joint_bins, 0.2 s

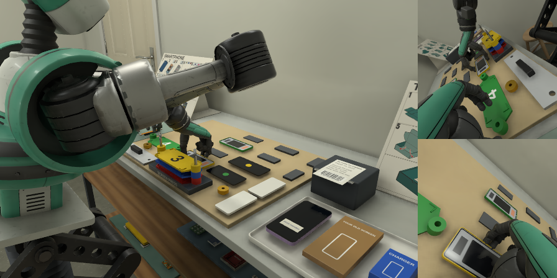R joints 114 20 -116 119 53 -74 109, 450 18 27, 0 0 -100, 100 0 0, 55, tips 15 11 125, 24 81 126, 6 81 126, -10 40 65, -21 39 58. L joints 71 77 -67 96 129 -73 -82, 453 291 58, 0 -17 -99, 1 98 -17, 51, tips 15 -14 125, 24 -80 126, 6 -80 125, -10 -40 66, -21 -39 60. Torso joints 192. Base. Camera -77 -699 437, 59 72 -37, 77 -64 -3

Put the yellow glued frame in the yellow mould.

128 128 128 128 128 128 128 105 128 129 128 128 126 128 128 127 128 128 128 127 128 128 127 128 128 128 128 128 128 128 134 128 128 128 128 128 128 128 128 128 128 128 128 128 128 128 128 128 128 128
